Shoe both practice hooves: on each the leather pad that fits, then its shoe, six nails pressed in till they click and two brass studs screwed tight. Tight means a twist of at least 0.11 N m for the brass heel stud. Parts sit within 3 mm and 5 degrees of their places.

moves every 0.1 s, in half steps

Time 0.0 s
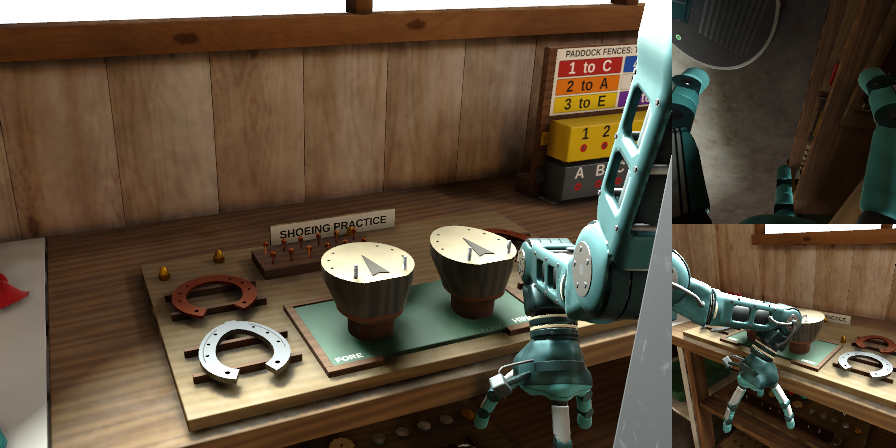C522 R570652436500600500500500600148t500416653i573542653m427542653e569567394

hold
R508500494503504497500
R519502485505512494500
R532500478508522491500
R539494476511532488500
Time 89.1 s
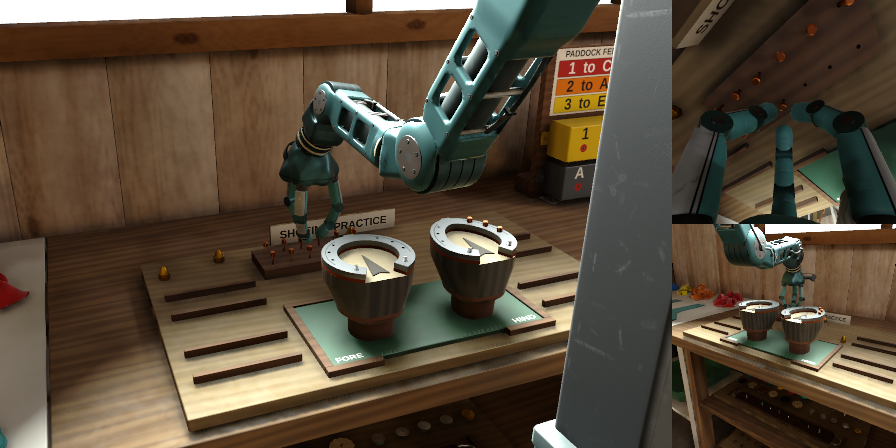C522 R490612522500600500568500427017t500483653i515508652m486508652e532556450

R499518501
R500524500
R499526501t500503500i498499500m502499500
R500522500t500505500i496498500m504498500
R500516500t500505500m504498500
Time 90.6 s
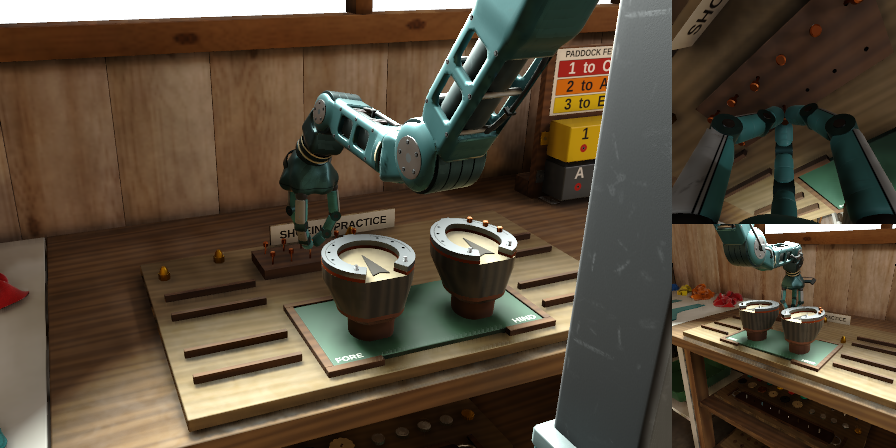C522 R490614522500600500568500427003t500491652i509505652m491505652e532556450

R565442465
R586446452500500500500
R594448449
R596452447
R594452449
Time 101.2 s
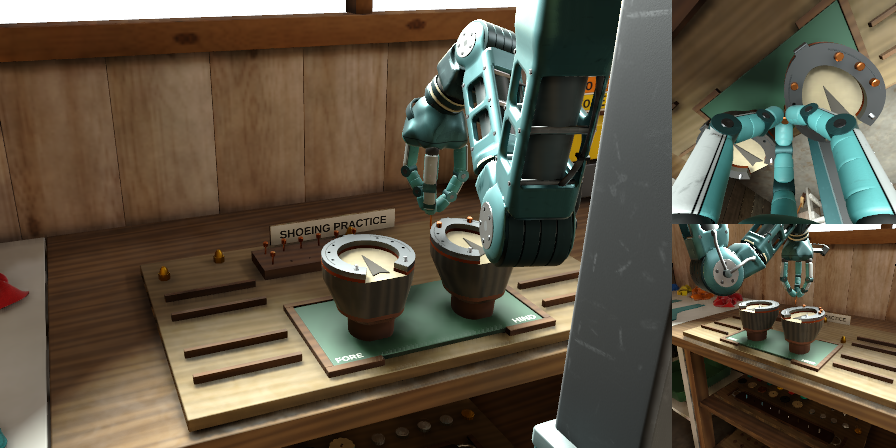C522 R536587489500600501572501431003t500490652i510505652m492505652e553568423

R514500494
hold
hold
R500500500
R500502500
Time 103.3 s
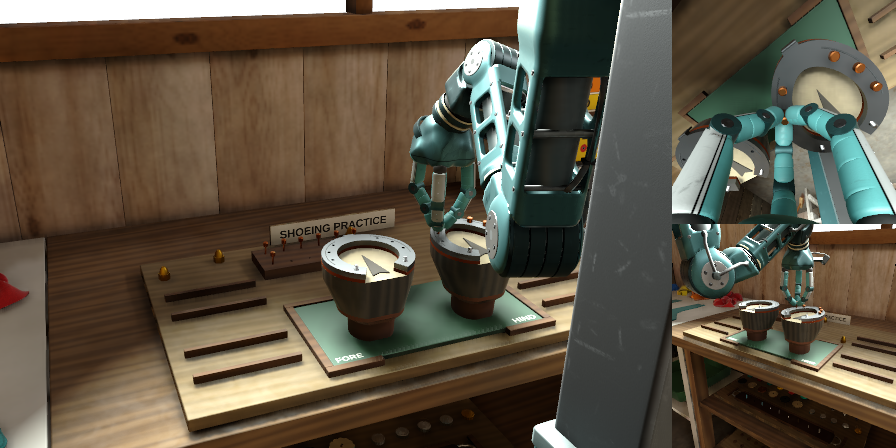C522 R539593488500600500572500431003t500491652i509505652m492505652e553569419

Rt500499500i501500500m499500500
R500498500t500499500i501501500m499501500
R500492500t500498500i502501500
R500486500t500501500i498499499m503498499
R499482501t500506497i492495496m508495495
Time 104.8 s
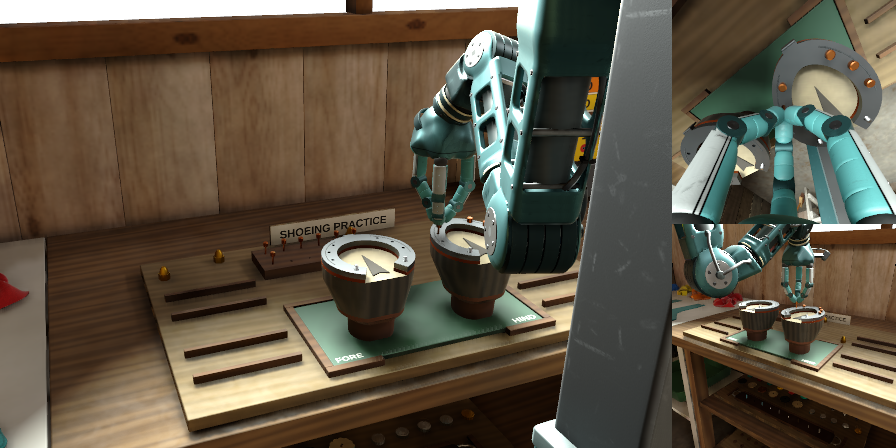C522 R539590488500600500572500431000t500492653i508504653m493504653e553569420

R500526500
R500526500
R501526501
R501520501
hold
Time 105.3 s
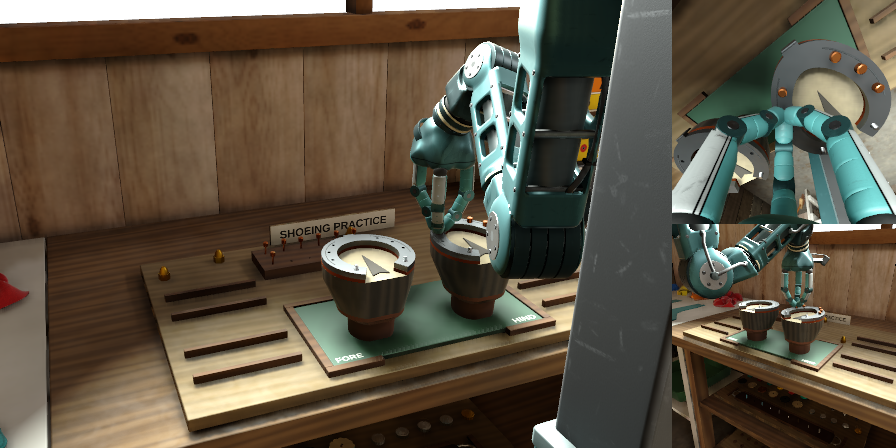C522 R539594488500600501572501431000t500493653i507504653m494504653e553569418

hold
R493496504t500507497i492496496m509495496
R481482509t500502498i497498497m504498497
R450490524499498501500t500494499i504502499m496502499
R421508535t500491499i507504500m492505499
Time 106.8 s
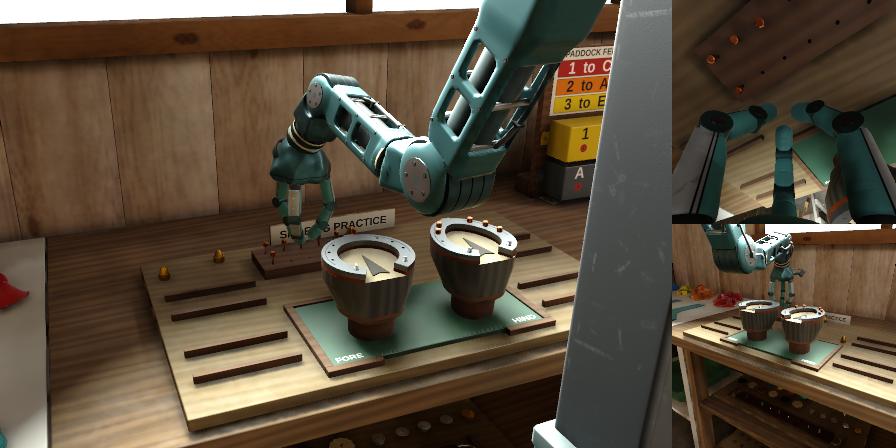C522 R487607510501600499576499435017t500483653i515509653m486508652e532559444

R433524531
R454516523501498501500
R476508511
hold
hold
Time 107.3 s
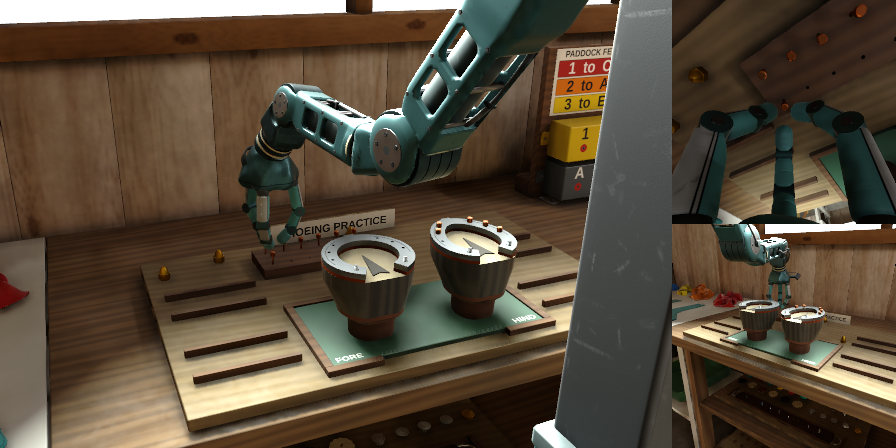C522 R474612515501600500577499436017t500483653i515509653m486508652e525553450

R501500501501500501500
R501500501
hold
R501508501
R501518501
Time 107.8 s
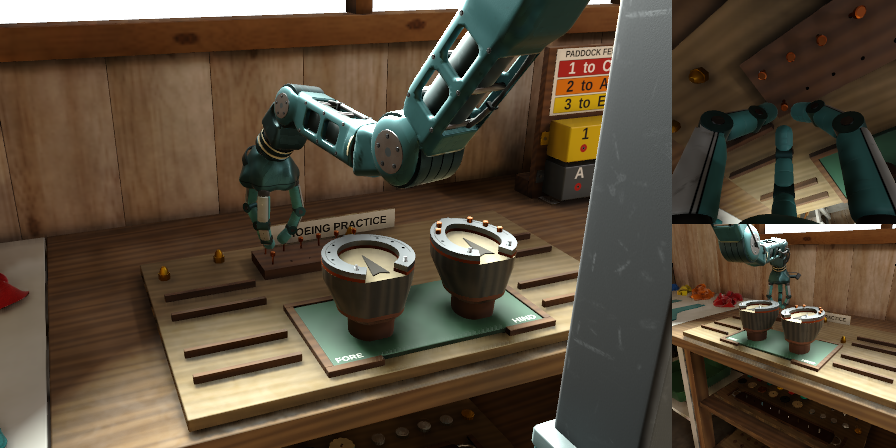C522 R474612516500600500577500436017t500483653i515509653m486508652e525554450

R503524503
R500526503t500503500i497498500m502499500
R500522503t500505500i495497500m504498500
R500516500t500505500
R500508500t500505500i495497500m504498500
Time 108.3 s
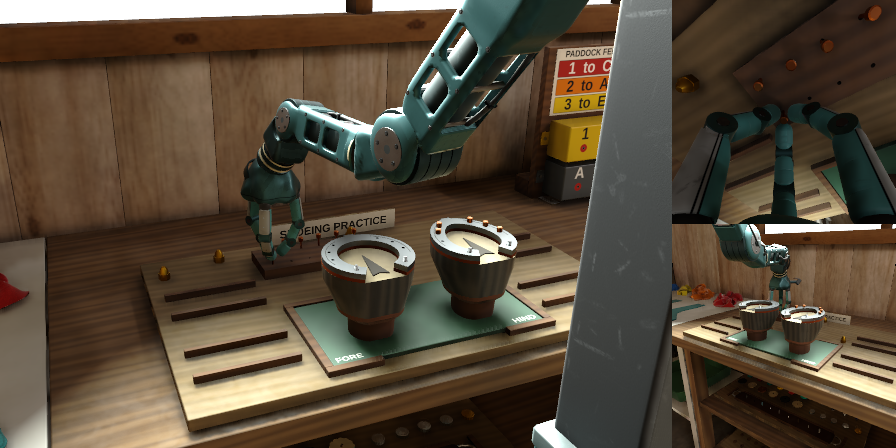C522 R474618516500600500577500436009t500488653i511506653m488507652e525553451

R501504499t500505500i495497500m504498500
Rt500501500i498499499m501500500
Rt500505497i493496495m506496496
Rt500510494i487493491m513493492
Rt500513492i483490489m516491489
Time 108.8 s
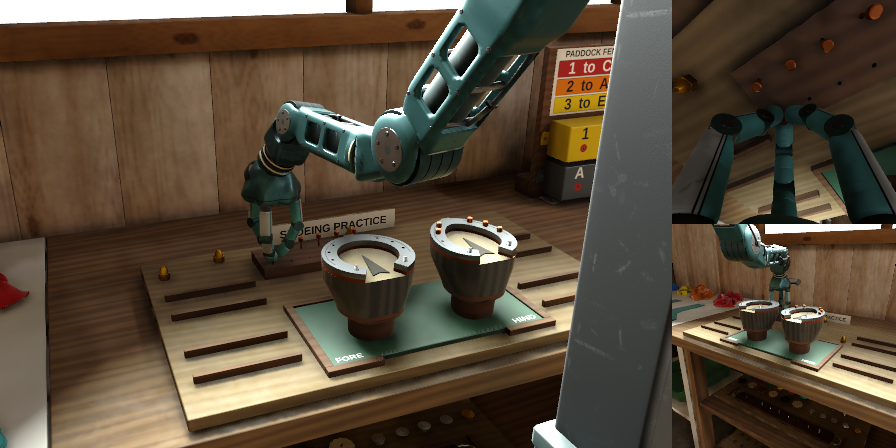C522 R474618516500600500577500436004t500490652i508505652m490506652e525553451

R500498500t500512493i484491490
R500478500
R506458497
R531448485
R558450470
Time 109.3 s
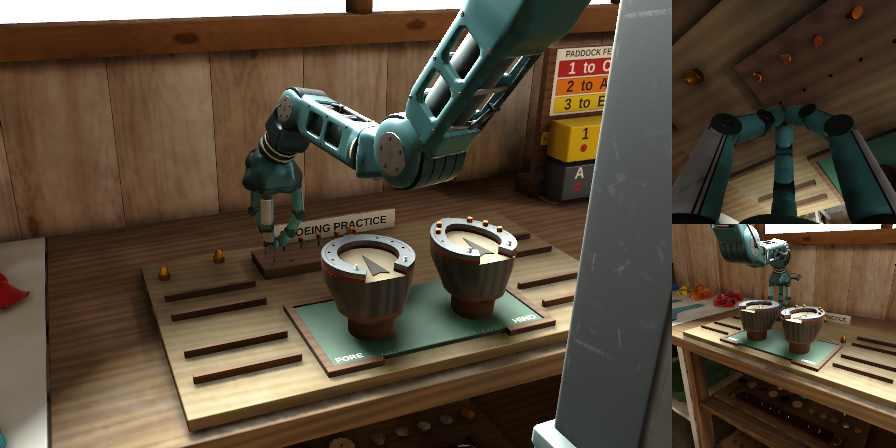C522 R476612515500600500577500436003t500491651i508505652m490506652e527555449

R579454456
R588458453
R592464452
R592464452
R592464452
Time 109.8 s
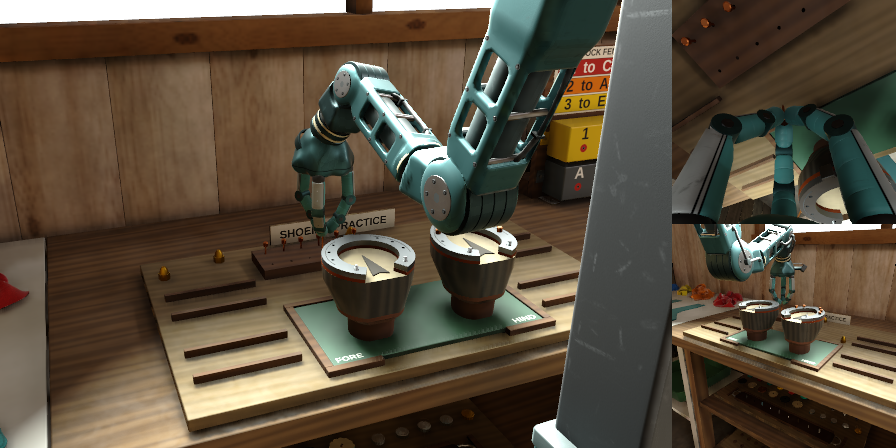C522 R498601503499600501577501436003t500491651i508505652m490506652e540564436

R590464453
R592464452
R592464452
R592464452
R590464453
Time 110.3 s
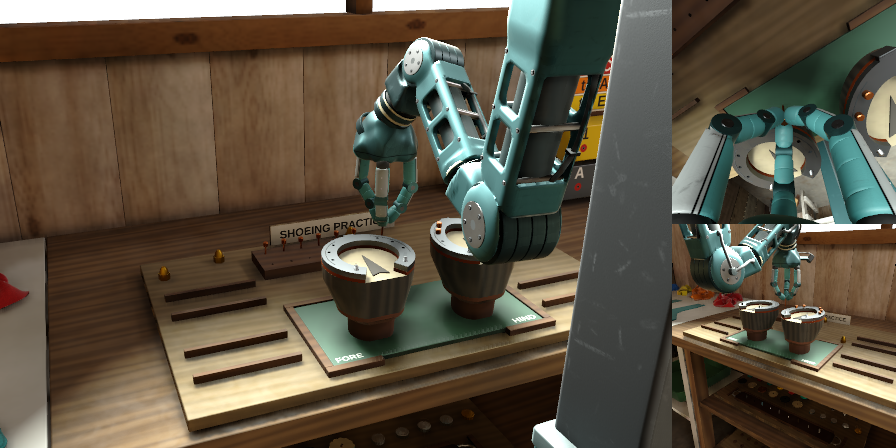C522 R521592491499600501577501436003t500491651i508505652m490506652e549568425

R586468455
R581474458
R565486465
R546498477t500510494i484492489m516491490
R524502489i484492489
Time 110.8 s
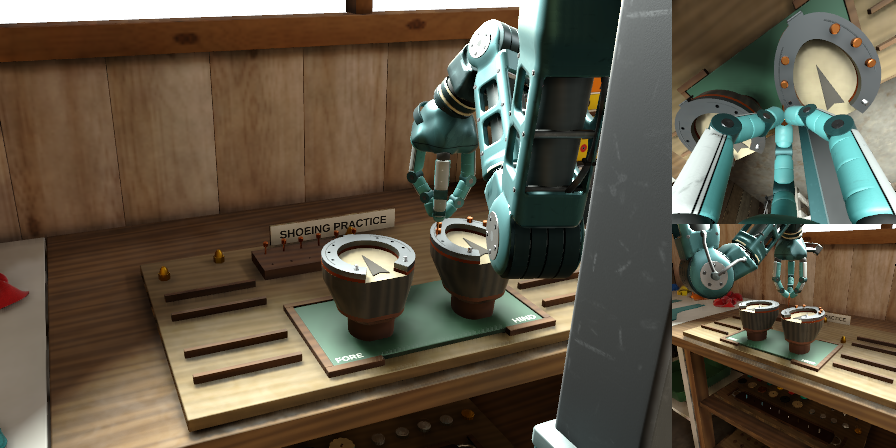C522 R539586481500600501577501436003t500491651i508505652m490506652e553569418

R508502497i484492490
Ri484492490
Ri484493490
Rt500510495i484493490
R501504501i484493490
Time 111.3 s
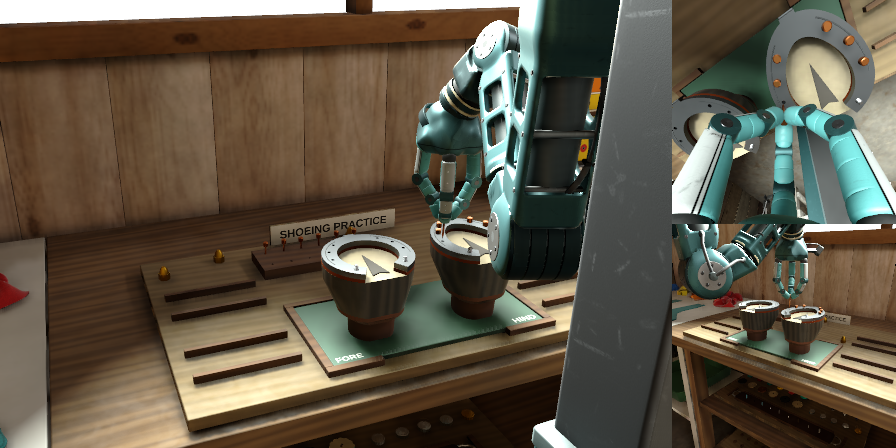C522 R540587481500600500577500436003t500491651i508505652m490506652e553569417

R501508501i484493490
R501510501i484493490
R501512501i484493490
R500512500i484493490
R499512499i484493490
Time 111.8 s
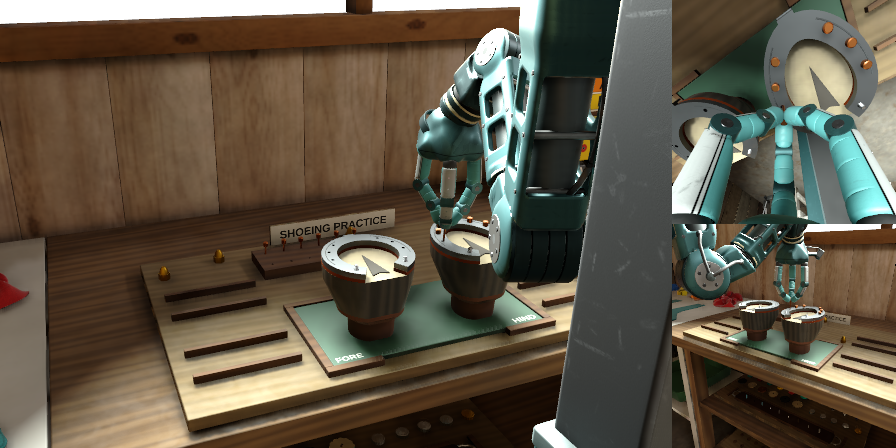C522 R541589481500600500577500436003t500491652i508505652m490506652e554569416

R499512499i484493490
R499512499i484493490
R499512499i484493490
R499514499i484493490
R499512499i484493491
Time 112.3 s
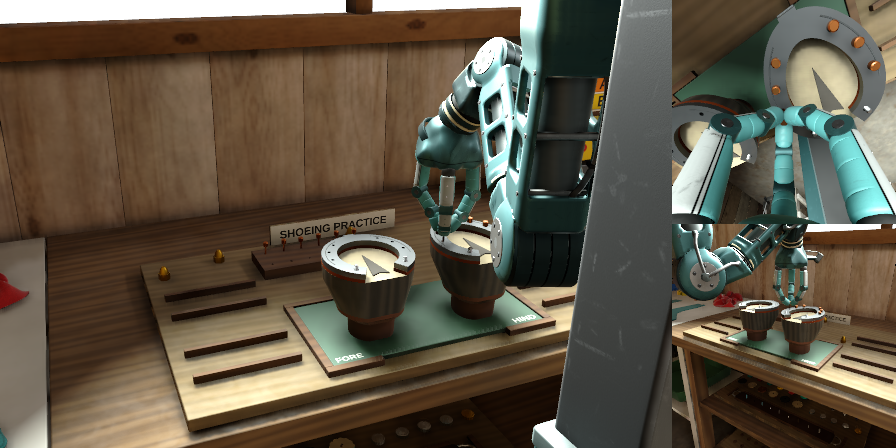C522 R540592481500600500577500436003t500491651i508505652m490506652e553570414

R500508500i484493491
Ri484493491
Ri484493491
Ri484493491
R500502500t500506497i491496495m509495495
Rt500501500i499500500m501499500
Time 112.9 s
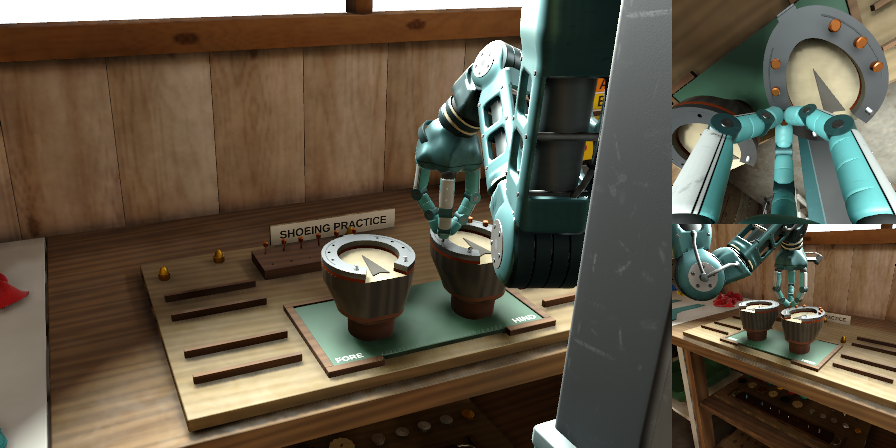C522 R540593481500600500577500436004t500491652i508505652m490506652e553570413

R500500500t500499500i501500500m499500500
R500498500t500498500i501501500m499501500
R500496500t500498499i501501499m499501499
R500490500
R500484500t500503501i500500501m499500501
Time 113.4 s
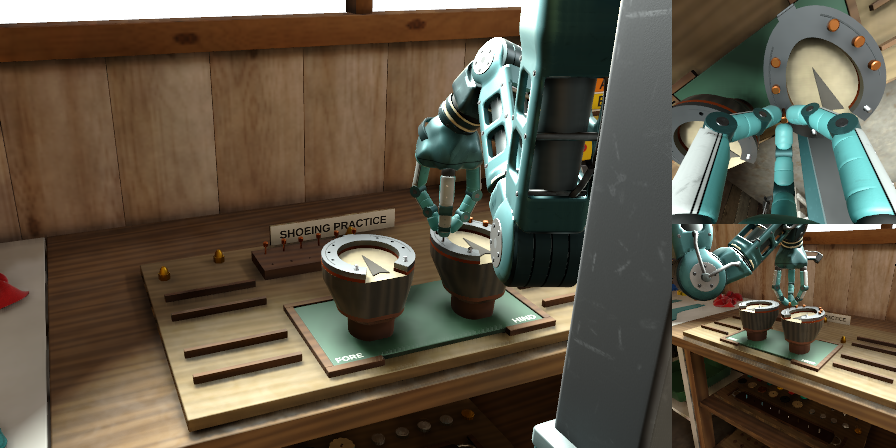C522 R540592481500600500577500436008t500488651i510506652m488507651e553570414

R500482500t500502501i501501501m498501501
R500488500t500503501
Rt500505500
hold
R500502500t500502499i496497498m504498499
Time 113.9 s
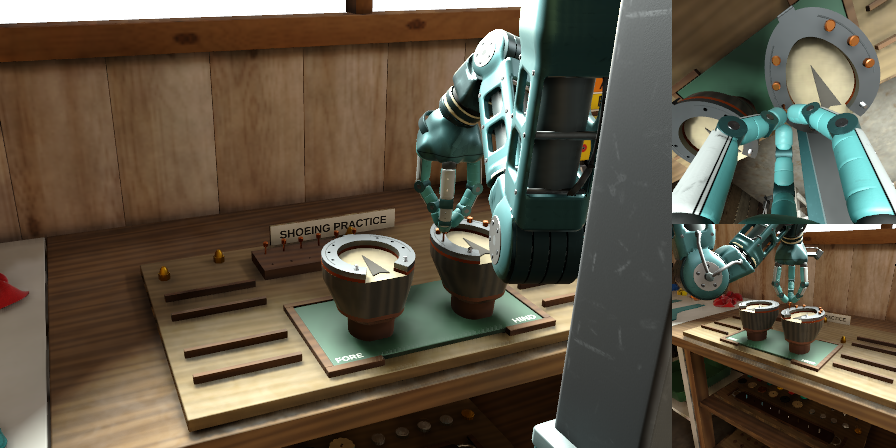C522 R540589481500600500577500436006t500494652i511506653m487508652e553569416

R500508500t500506496i489493494m511494495
R500514500t500501500i496498500m503498500
R500520500i497498501m502499501
R500524497m502499501
R500528497i495497499m504498500
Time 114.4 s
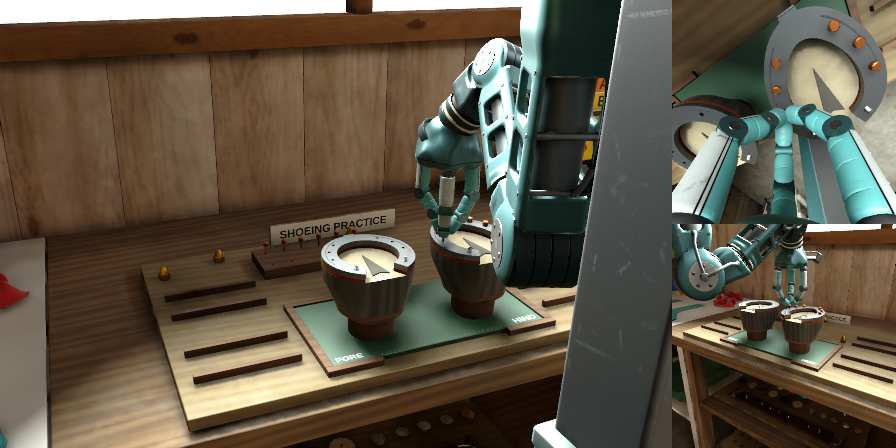C522 R540592481500600501577501436001t500495652i509505654m491505653e553569414

R500526500m505497500
R500520500m505497499
R501516499t500504498i492495495m507496496
Rt500505497i490494494m508495494
R500516500497500500500
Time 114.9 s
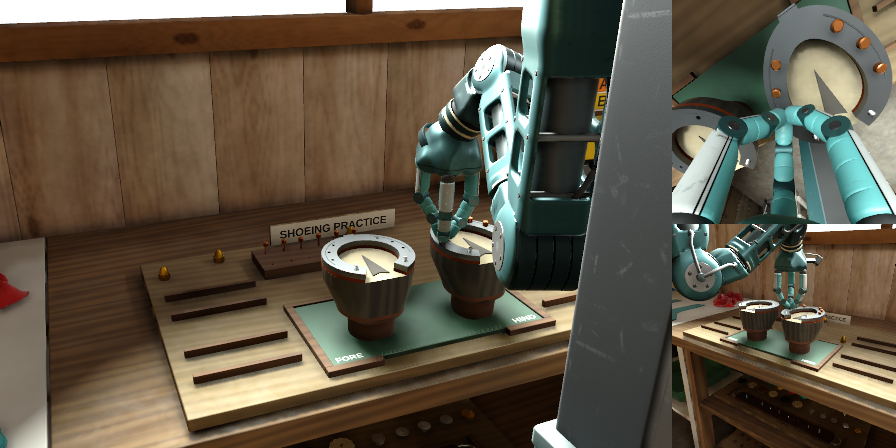C522 R540594481500600501577501436000t500495651i508504653m492505653e553570413

Rt500505498
hold
R499506501t500503498i492495495m507496496
R496486507t500498500i497498497m502499498
R485476527t500491501i504502499m496502500
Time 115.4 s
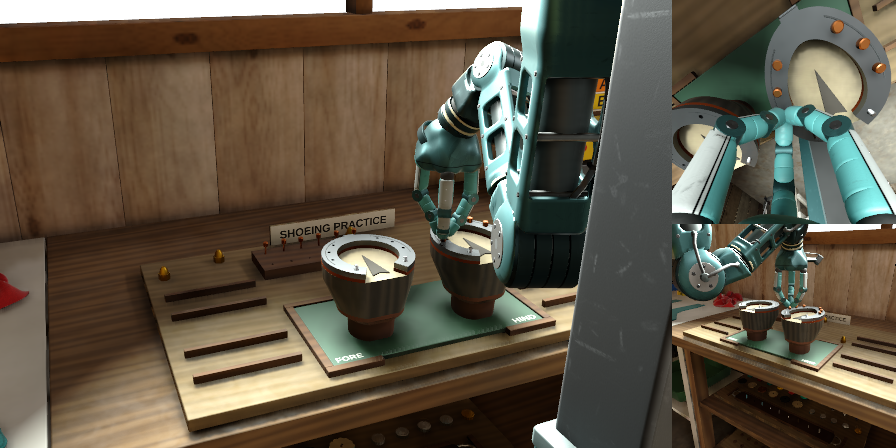C522 R540592482500600500577501436000t500493652i508504653m492505652e553570414

R471480560t500489501i507504500m493504501
R458500584500502500500
R451518594
R451530594500502500500i502501500m499501500
R452536592
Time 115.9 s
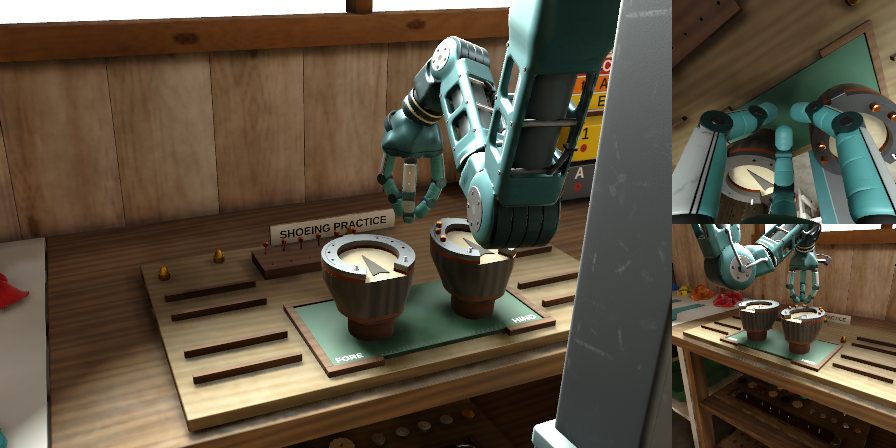C522 R529595503500600499576499436017t500483653i514508653m485508653e551566432

R452540592
R452540592501502501500
R452540592
R452540592503502500500
R455542589
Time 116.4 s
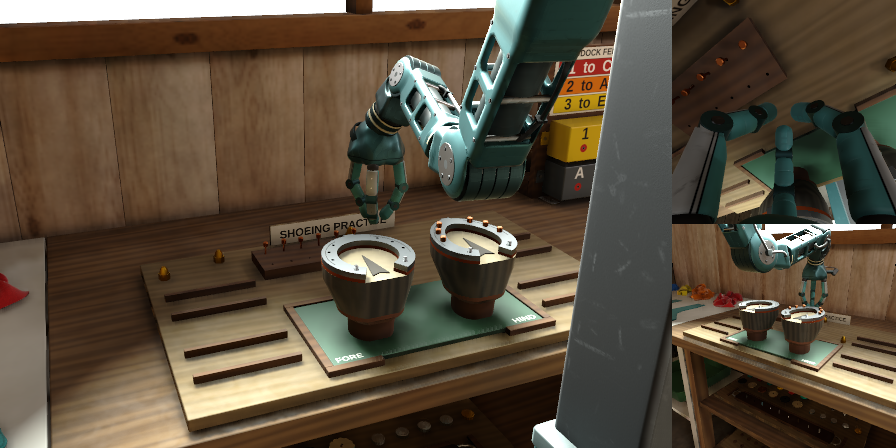C522 R516605526500600499576499435017t500483653i515508653m485508653e544559450

R458540586
R463534575503502503500
R471524558
R483516536
R493506516
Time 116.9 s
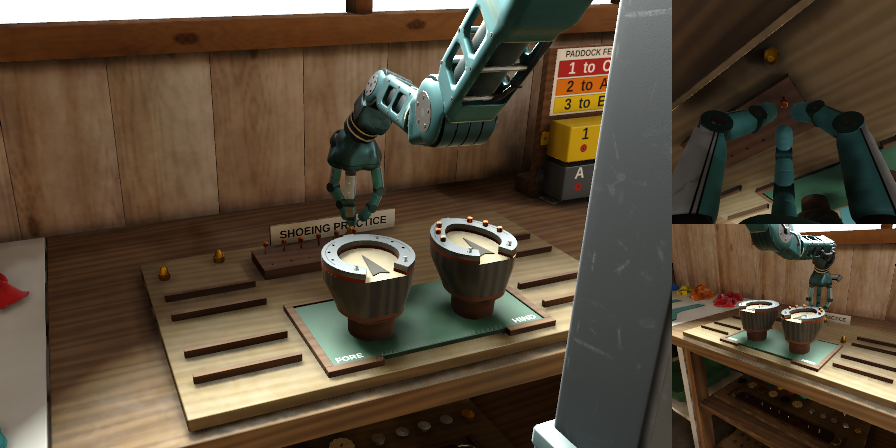C522 R509612541500600499575500434017t500483653i515508653m485508653e539546466

hold
hold
R500500500
hold
R501508501
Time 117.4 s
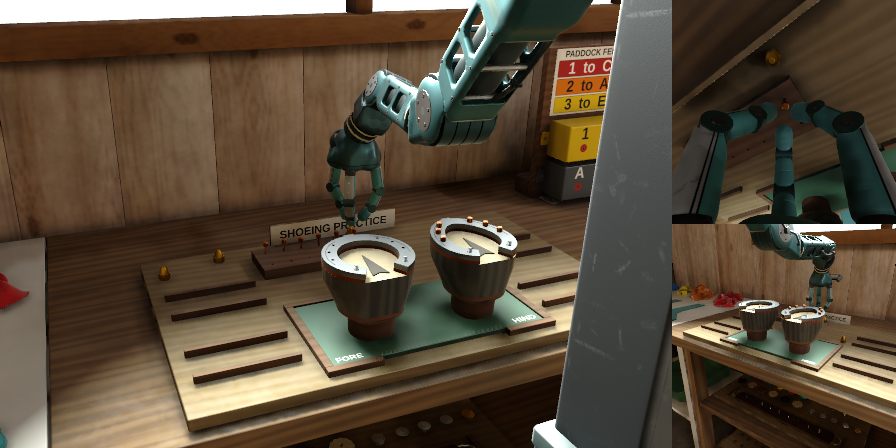C522 R509612541499600500575501434017t500483653i515508653m485508653e539546466

R503516503
R503524503
R501528501t500503500i498499500m502499500
R501524501501500499500t500505500i496497500m505497500
R500516500t500505500
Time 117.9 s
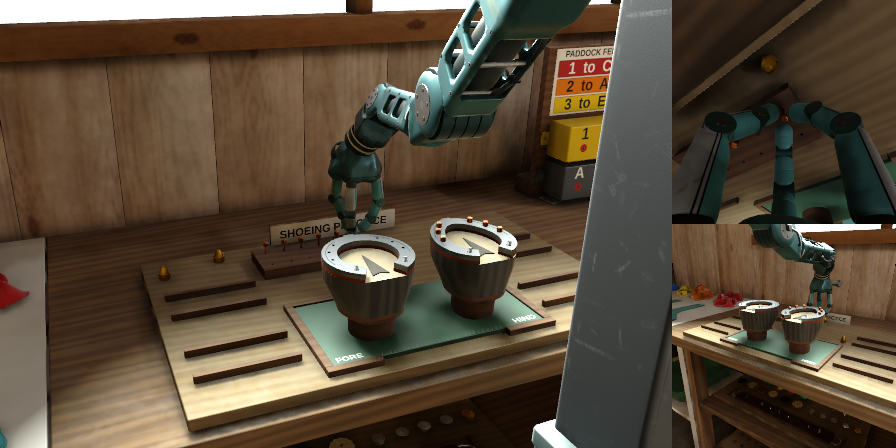C522 R509618542500600500575500434011t500487653i512507653m488507653e538544468

R500508500t500506500i495497500m505497500
R499504499t500505500i495497500m505497500
Rt500501499i499499499m501499499
Rt500505497i493496496m507496496
Rt500510494i487493491m513493491
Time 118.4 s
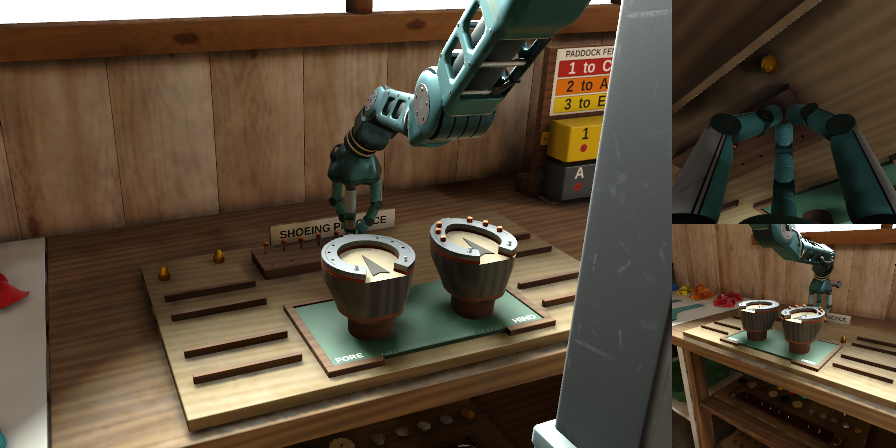C522 R509618542500600501575500434005t500490652i510506653m491505653e538544468

Rt500513493i483490489m517490489
R500498500i484491490
R501478499
R503456494
R508446471
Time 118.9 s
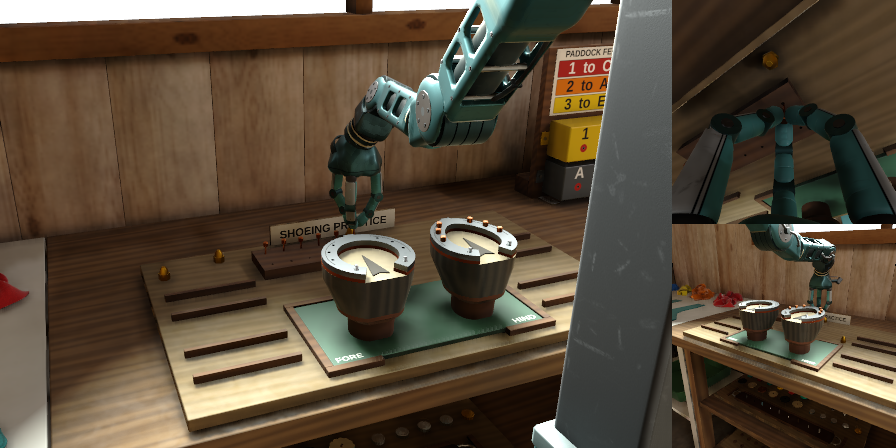C522 R509613541500600501575501434003t500490652i509505652m492505652e539546466

R514450444
R518454419499498499500
R522454406
R523454396497498500500
R525454394497498500500
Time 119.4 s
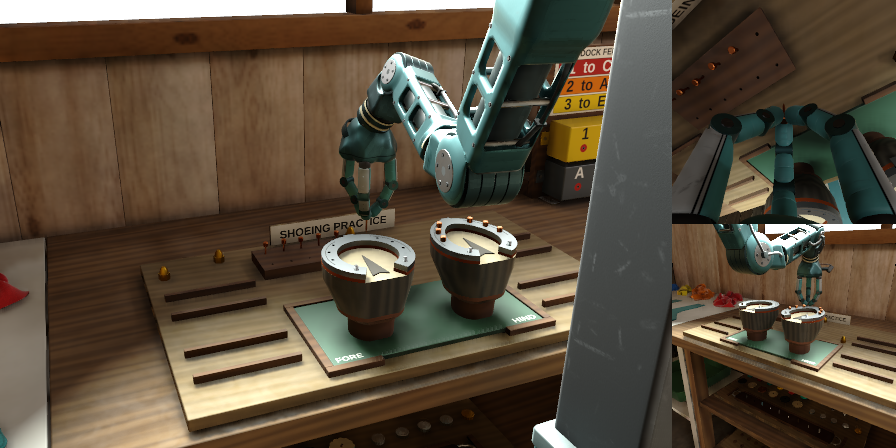C522 R515601519500600501576501435003t500490652i509505652m492505652e543560448

R525454394
R525454394499498499500
R525454394
R525454394497496500500
R523460396
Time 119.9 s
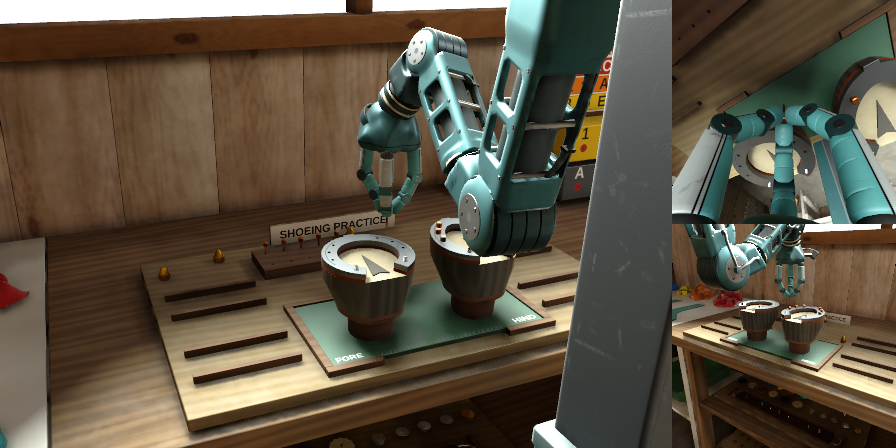C522 R521589492500600501577501437003t500490652i509505652m492505652e548567429

R523472399
R520486412499498499500
R515500432
R508506459
R505504483
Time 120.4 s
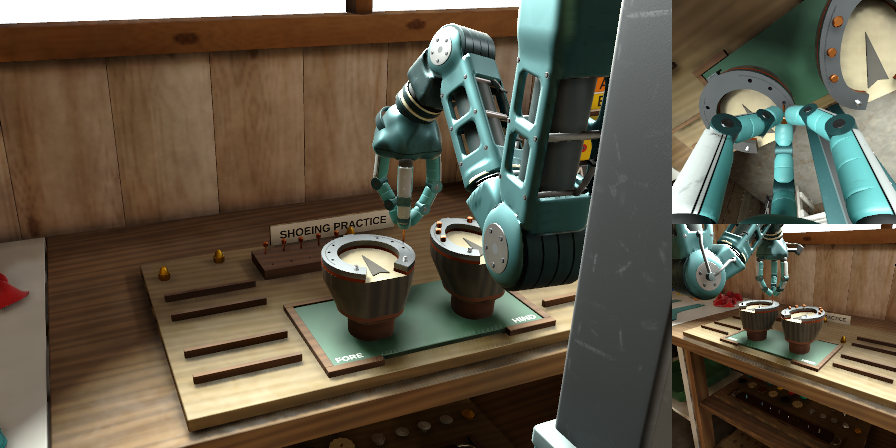C522 R525586475500600501578501437003t500490652i509505652m492505652e552570414

hold
hold
hold
hold
R499502499
